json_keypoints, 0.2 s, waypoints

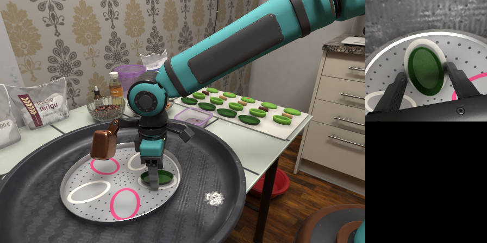R 659 274 28, 0 0 -100, -44 90 0, 65. Camera 343 678 449, 45 -76 -46, -87 -50 -2
{"arm": {"points": [659.1, 273.9, 148.3, 677.9, 235.7, 28.4, 640.3, 311.8, 28.3]}}

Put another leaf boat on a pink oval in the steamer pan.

{"arm": {"points": [656.7, 265.5, 183.8, 674.6, 226.8, 63.9, 638.3, 303.6, 63.7]}}
